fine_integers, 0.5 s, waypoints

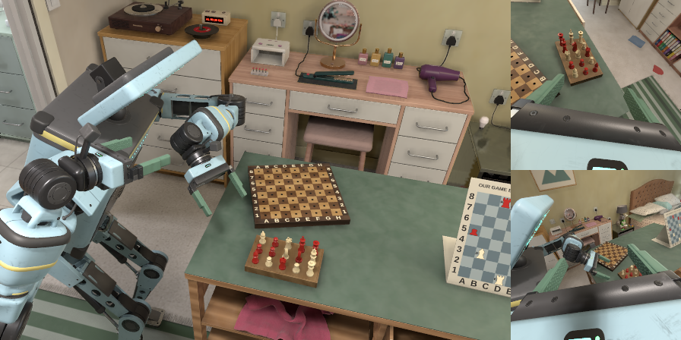R 323 -297 1336, 51 84 -19, 86 -50 7, 110. L 456 -134 1074, 62 -53 -58, -65 -76 0, 110. Base. Camera 640 -995 1848, -10 79 -60, 99 14 2
32344,-29695,133621,-17484,-10726,-15057,11000,45619,-13398,107389,23824,-8751,12297,11000,0,0,0

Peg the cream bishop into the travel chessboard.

32385,-29652,133621,-17482,-10724,-15059,11000,45656,-13365,107378,23825,-8746,12295,11000,5945,-6292,1025
